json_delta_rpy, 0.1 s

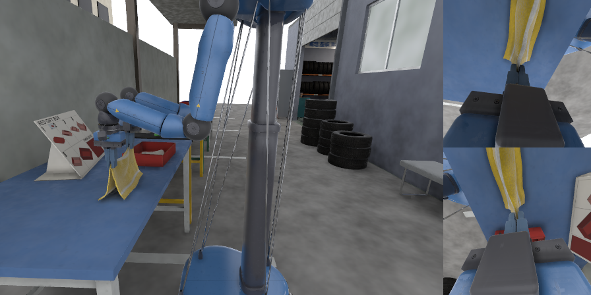R 468 -68 951, 6 3 -100, 100 4 6, 6. L 463 140 936, 4 -5 -100, -100 3 -4, 5. Base. Camera 89 978 1232, -4 -97 -26, -100 3 3

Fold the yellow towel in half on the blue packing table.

{"right": {"position": {"x": 7.3, "y": 8.0, "z": 1.7}, "rotation": {"roll": -0.2, "pitch": -0.1, "yaw": 2.2}, "grip": 0.00}, "left": {"position": {"x": -1.1, "y": 4.0, "z": 4.8}, "rotation": {"roll": -0.2, "pitch": -0.3, "yaw": 2.4}, "grip": 0.00}}
